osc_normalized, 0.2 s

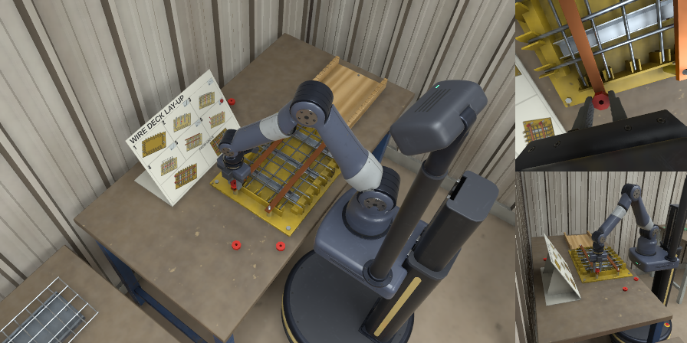R 500 148 915, 0 0 -100, -100 2 0, 29. Base. Camera -95 801 2220, 35 -46 -81, -80 -61 0

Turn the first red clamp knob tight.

[0.002, 0.003, 0.003, -0.005, -0.002, -0.691, 1.00, 0.000, 0.000, 0.000]
